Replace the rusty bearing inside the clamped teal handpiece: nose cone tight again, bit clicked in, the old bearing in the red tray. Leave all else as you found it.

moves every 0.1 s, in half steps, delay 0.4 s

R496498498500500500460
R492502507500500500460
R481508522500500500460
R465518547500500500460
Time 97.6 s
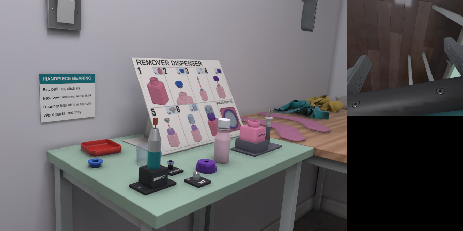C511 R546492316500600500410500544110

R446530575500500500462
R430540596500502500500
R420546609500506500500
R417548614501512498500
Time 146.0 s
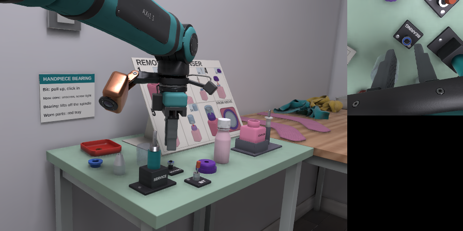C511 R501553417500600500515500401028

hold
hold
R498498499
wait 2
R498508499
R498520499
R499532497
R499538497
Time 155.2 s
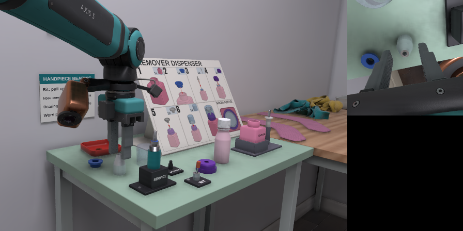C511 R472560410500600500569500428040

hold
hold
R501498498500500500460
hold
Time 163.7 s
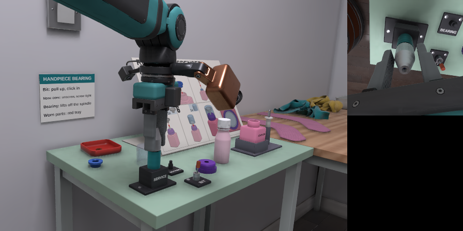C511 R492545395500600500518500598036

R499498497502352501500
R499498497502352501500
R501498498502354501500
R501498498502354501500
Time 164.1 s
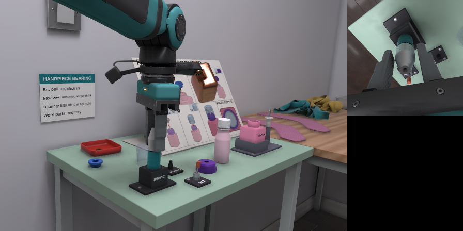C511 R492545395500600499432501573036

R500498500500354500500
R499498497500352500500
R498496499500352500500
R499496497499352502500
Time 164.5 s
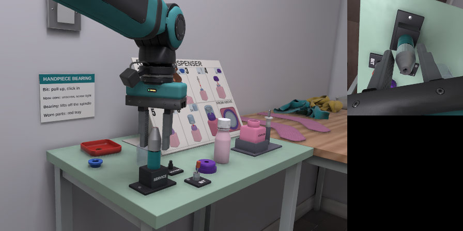C511 R492545395500600500400500500036

R499498497499352502500
R501498498499352502500
R498498499500352500500
R500498500500352500500
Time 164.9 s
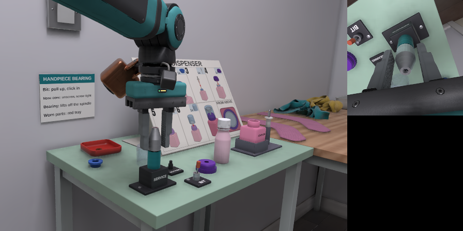C511 R492545395500600500433501426036

R498498499500352500500
R499498497498352499500
R499498497498368499500
R499498497500396500500
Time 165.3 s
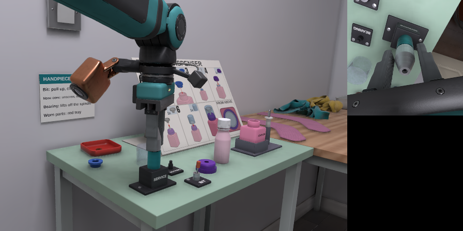C511 R492545395500600500499500400036

R500498500500430500465
R501498498500460500500
R501498498501500498500
R501498498501544498500
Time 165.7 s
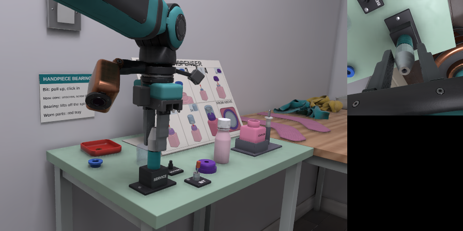C511 R492545395500600500575500434036

R501498498500588500500
R501498498500620500500
R501498498500638500500
R501500498500646500500
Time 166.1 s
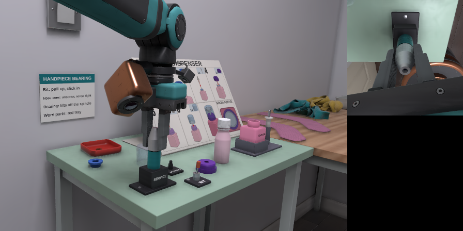C511 R492545395500600500581500442025

R501500498500650500500
R501502498500650500500
R501502498500650500500
R501502498500650500500
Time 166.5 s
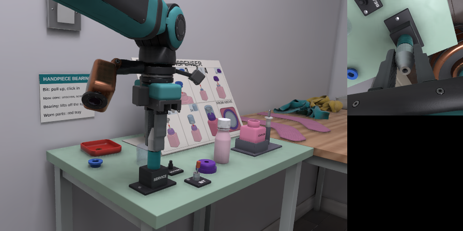C511 R492545395500600500525500403025

R501504498500650500500
R501504498500650500500
R501504498500650500500
R501504498500652500500
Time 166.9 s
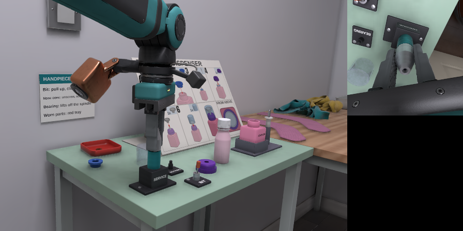C511 R492545395500600500445500416025

R501504498500652500500
R501504498500650500500
R501504498500650500500
R501504498500650500500
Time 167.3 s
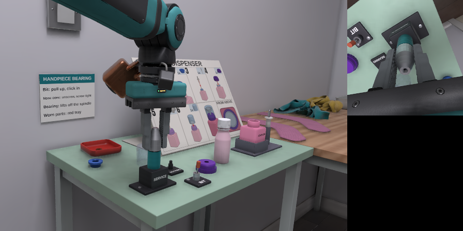C511 R492546395500600500401500484025

R501504498500650500500
R501504498500650500500
R501504498500650500500
R501504498500650500500
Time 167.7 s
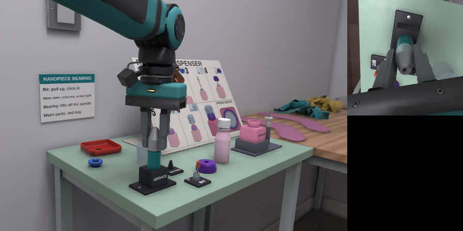C511 R492546395500600500416500554025

R501504498500650500500
R501504498500650500500
R501504498500652500500
R501504498500652500500
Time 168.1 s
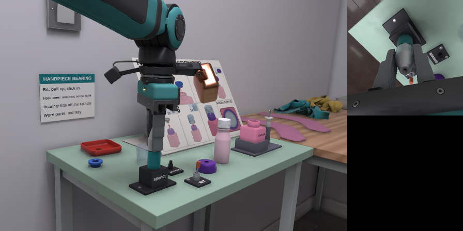C511 R492546395500600500483500598025

R501504498501650498500
R501504498501650498500
R501504498500644500500
R501504498500632500500
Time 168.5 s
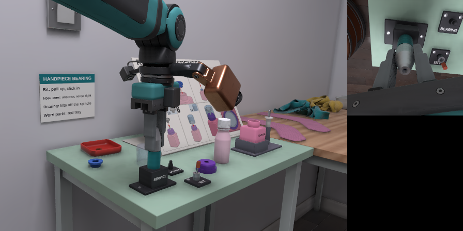C511 R492546395500600500569500572025

R501504498500604500500
R501504498500564500500
hold
hold
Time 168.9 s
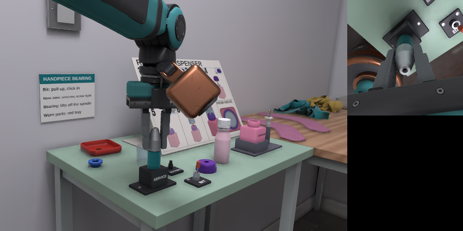C511 R492546395500600500600500510025

hold
hold
R501502498500498500510
R501502498500486500500
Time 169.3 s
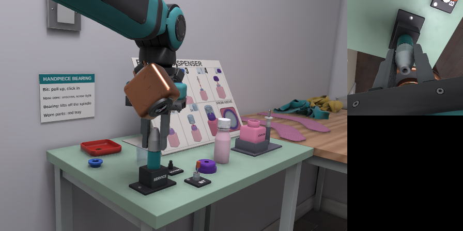C511 R492546395499600500597501474025

R501500498501448498500
R499494497501406498500
R497494496501372498500
R499494497500358500500
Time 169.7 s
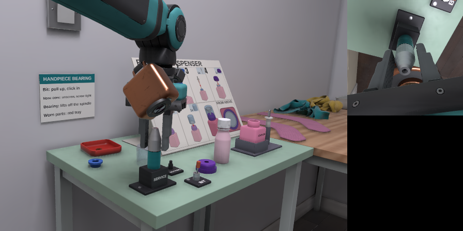C511 R493546395499600500597501477035

R499496497500352500500
R499494497500352500500
R499496497501352498500
R499496497501352498500
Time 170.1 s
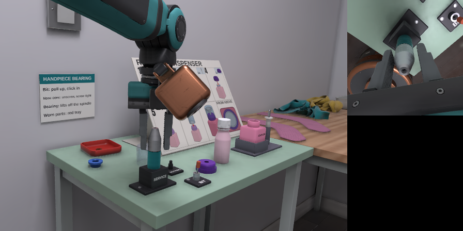C511 R492546395500600500590500544035

R499498497501352498500
R498498499500352500500
R498498499500352500500
R500498500502352501500
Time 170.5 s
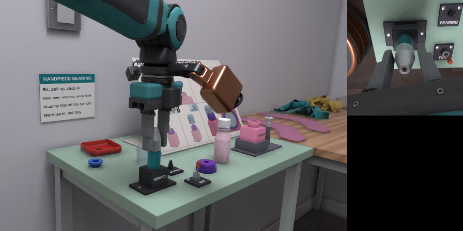C511 R492546395500600500528500596035

R501498498502352501500
R501496498502352501500
R499496497500352500500
R499496497500352500500
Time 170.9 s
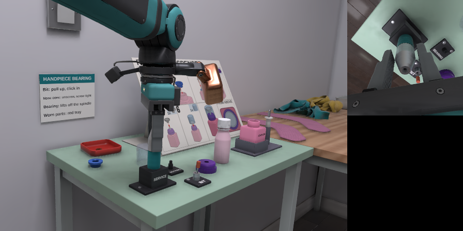C511 R492546395500600499457501591035

R499498497500354500500
R499498497502354501500
R499498497501354503500
R499498497499352502500
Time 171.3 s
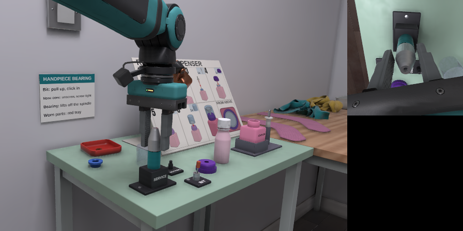C511 R492545395501600500402501520035

R500498500500352500500
R500498500500352500500
R500498500500352500500
R499498497500352500500
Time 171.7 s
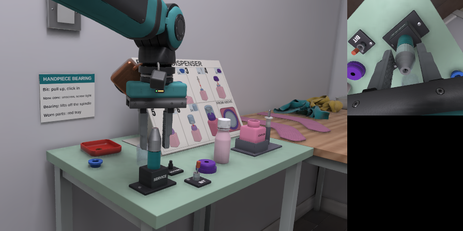C511 R492545394500600500413500450035

R499498497498352499500
R499498497498352499500
R499498497498352499500
R500498500499358502500
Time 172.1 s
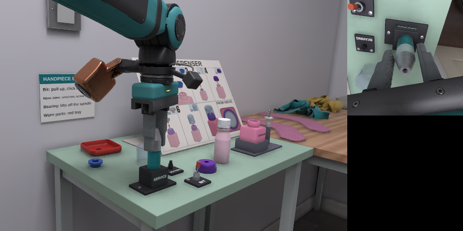C511 R492546395500600501478501402035

R498498499500382500500
R500496500500412500465
R499496497498446499500
R499496497498476499500
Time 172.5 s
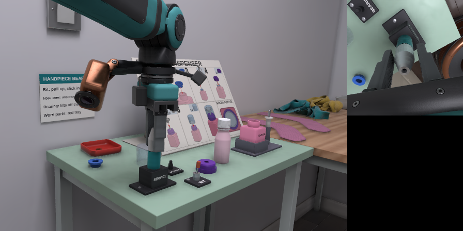C511 R492546395500600500557500418035

R499498497500522500500
R499498497500566500500
R501498498500606500500
R501498498498630499500
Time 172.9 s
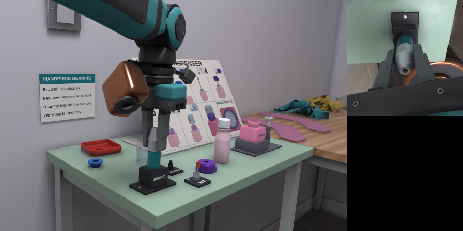C511 R492546395500600500585500447025

R501500498500642500500
R501500498500646500500
R501502498500648500500
R501502498500648500500
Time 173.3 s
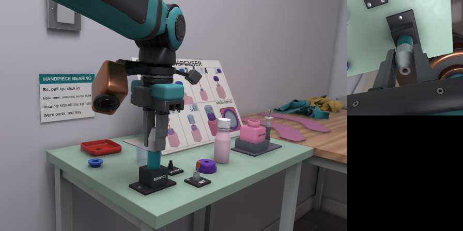C511 R492546395500600500543500410025

R501502498500648500500
R501504498500648500500
R501504498500648500500
R501504498500650500500
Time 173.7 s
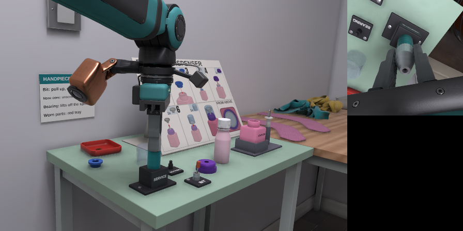C511 R492546395500600500473500404025

R501504498500650500500
R501504498500650500500
R501504498500648500500
R501504498500648500500
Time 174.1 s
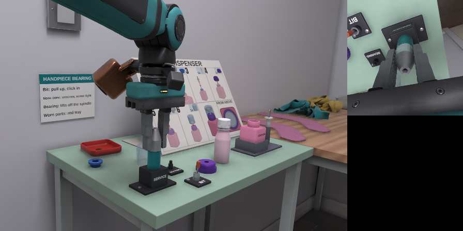C511 R492546395500600500406500465025

R501504498500648500500
R501504498500648500500
R501504498500648500500
R501504498500648500500
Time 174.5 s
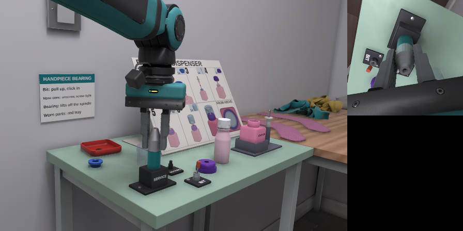C511 R492546395500600500407500536025

R501504498500648500500
R501504498500650500500
R501504498500650500500
R501504498500650500500
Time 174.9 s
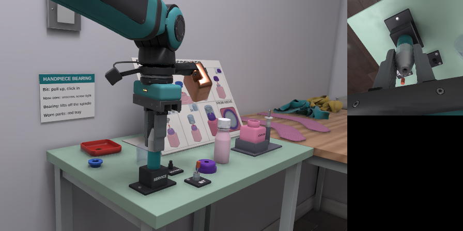C511 R492546395500600500463500593025

R501504498500648500500
R501504498500648500500
R501504498500648500500
R501504498500646500500
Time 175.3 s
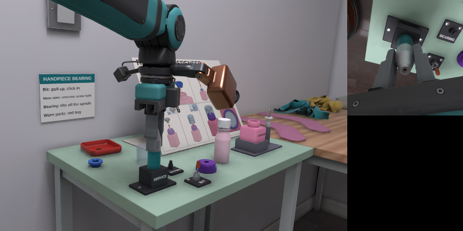C511 R492546395500600500545500590025

R502504496500636500500
R502504496500620500500
R502504496500582500500
hold
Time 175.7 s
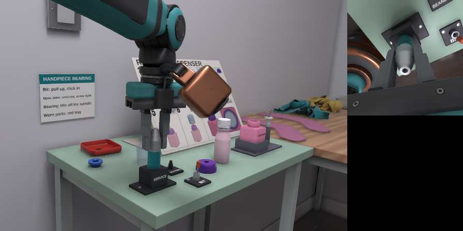C511 R492546395500600500598500518025

hold
hold
hold
hold
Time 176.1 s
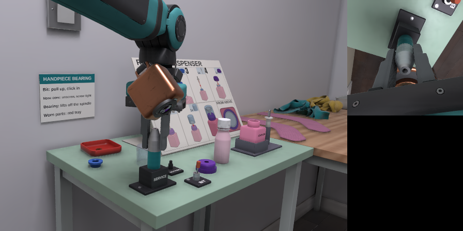C511 R492546395499600500597501474025

R501502498499496497510
R501502498499486497500
R501500498500448500500
R499496497500404500500
R499494497500372500500
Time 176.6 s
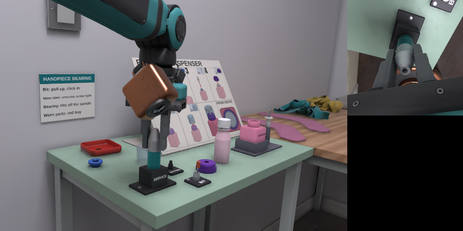C511 R492546395500600500596501473029

R499494497500358500500
R499494497500354500500
R499496497500352500500
R499496497501352498500
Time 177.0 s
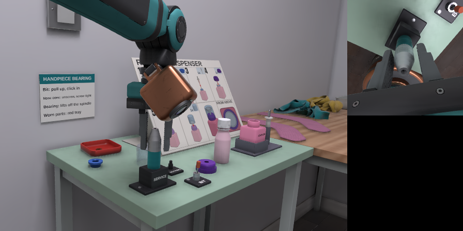C511 R493546395500600500599500514035

R498498499503358499500
R498498499503382499500
R498498499500412500465
R499498497500446500500
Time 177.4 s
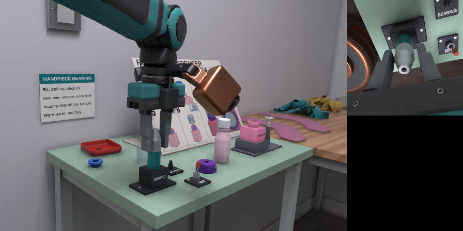C511 R493546395500600499557501582035

R499496497500478500500
R499496497500522500500
R499498497500566500500
R499498497500606500500
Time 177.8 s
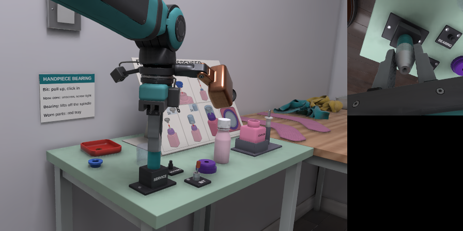C511 R492546395500600500503500600026

R499498497500630500500
R499500497500642500500
R499500497500646500500
R501500498500648500500
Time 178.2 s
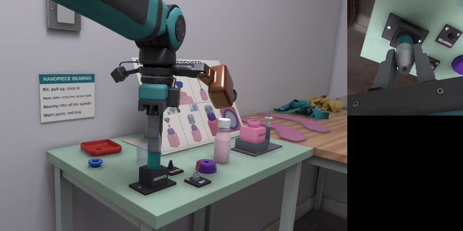C511 R492546395500600500528500596026

R501502498500646500500
R500502500500640500500
R500502500500626500500
R500502500500586500500
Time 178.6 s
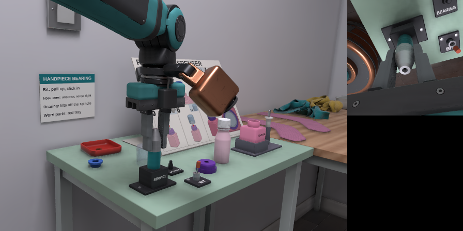C511 R492546395500600500588500548026

R501502498500548500500
hold
hold
hold
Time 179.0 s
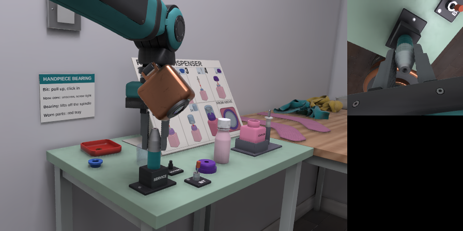C511 R492546395500600500599500483026

hold
R501502498500506500511
hold
hold
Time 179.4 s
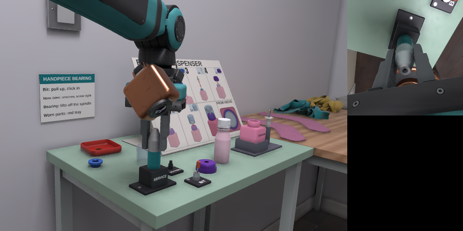C511 R492546395500600500597500475026

hold
R499488497
R499474497
R499452497
R499426497
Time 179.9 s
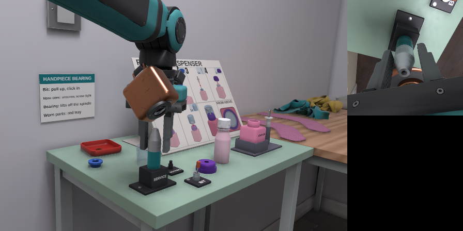C511 R493547395500600500596500473037

R508416502
R524422506
R552450517
R583488527
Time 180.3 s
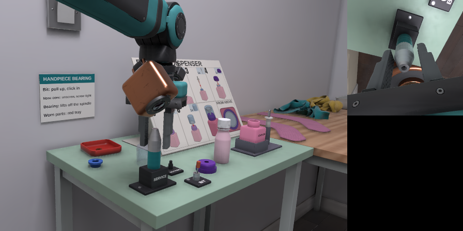C511 R493543395500600500596500473037

R599528531500502500487
R600564529
R581584523
R555590516
